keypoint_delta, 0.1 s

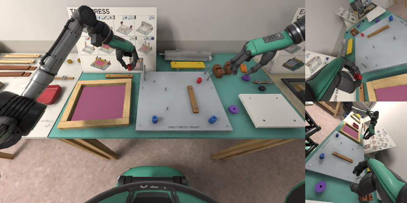R 338 281 336, 0 100 1, -97 0 25, 29, tips 15 25 124, 24 69 125, 7 69 125, -10 41 65, -21 39 59. L -108 330 433, 0 100 0, -94 0 -34, 12, tips 15 -33 123, 24 -61 125, 5 -60 125, -10 -43 56, -22 -42 51. Base. Head 0 46. Camera 440, 0 82 57, 100 0 0

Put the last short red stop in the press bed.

R500500500504500499496500501t500500500i500499500m500500500r500500500l501500500 L563500490511500506490500496t501480493i498512496m500509496r500501500l500500500 B500500500
